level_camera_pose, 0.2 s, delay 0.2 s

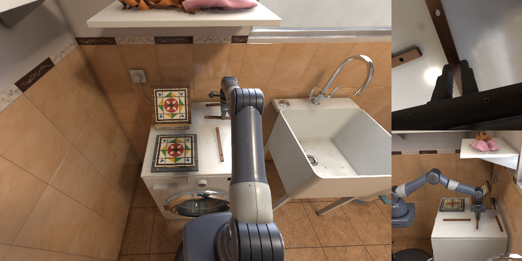R 165 665 702, 0 100 0, 6 0 100, 15. Base. Camera 711, 0 75 66, 100 0 0
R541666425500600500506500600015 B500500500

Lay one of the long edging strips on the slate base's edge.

R521657412500600500503500600009
